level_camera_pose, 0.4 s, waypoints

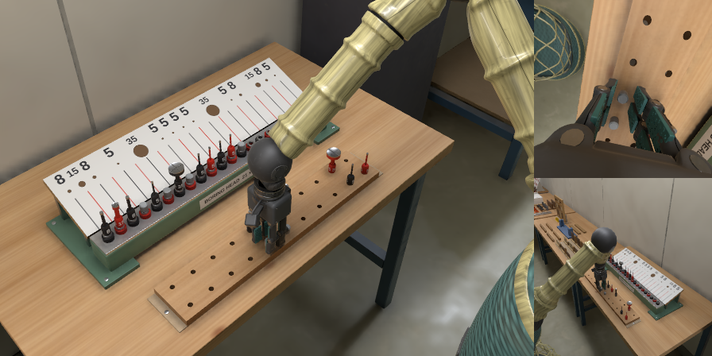R 7 992 819, -1 100 0, -70 0 72, 30. Base. Camera 1043, 0 70 71, 100 0 0
R502748455499600500430500572030 B500500500

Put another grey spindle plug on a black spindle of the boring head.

R502750455
